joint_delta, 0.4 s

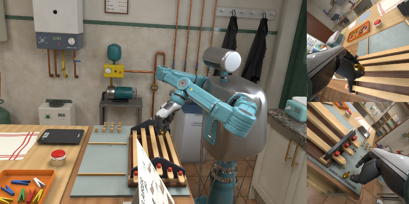R joints 112 22 -95 137 64 -101 119, 394 -55 953, 0 0 -100, 100 -9 0, 18, tips 15 24 125, 15 70 126, 6 43 74. L joints 115 61 -82 122 68 -102 83, 499 303 1050, 0 0 -100, -87 -49 0, 6, tips 15 -33 124, 15 -63 125, 7 -45 63. Torso joints 232. Base. Camera 739 1298 1516, -18 -93 -31, -98 17 6

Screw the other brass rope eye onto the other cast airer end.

R486498483501476503507499t500500500i500500500m500500500 L500500500500500500500494t501490497i502511497m500500500 B500500500
